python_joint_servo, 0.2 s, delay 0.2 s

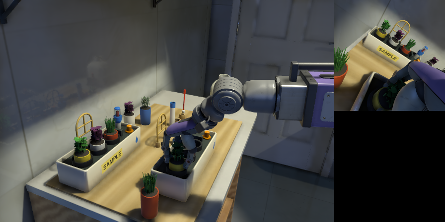R joints -27 85 30 -12 -51 26, 607 273 101, -3 6 -100, 99 12 -2, 37, tips 15 19 122, 24 70 123, 7 71 123, -8 28 64, -17 31 56. Torso joints 645. Camera 230 766 519, 59 -70 -41, -75 -66 3
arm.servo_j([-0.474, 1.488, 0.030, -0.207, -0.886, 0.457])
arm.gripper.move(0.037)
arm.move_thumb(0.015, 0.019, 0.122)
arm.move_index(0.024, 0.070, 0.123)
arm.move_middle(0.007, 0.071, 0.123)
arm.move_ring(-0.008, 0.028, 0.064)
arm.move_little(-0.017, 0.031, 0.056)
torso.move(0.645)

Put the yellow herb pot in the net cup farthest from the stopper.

arm.servo_j([-0.474, 1.484, 0.031, -0.207, -0.881, 0.459])
arm.gripper.move(0.022)
arm.move_thumb(0.017, 0.031, 0.120)
arm.move_index(0.023, 0.065, 0.122)
arm.move_middle(0.006, 0.064, 0.121)
arm.move_ring(-0.008, 0.029, 0.063)
arm.move_little(-0.016, 0.031, 0.057)
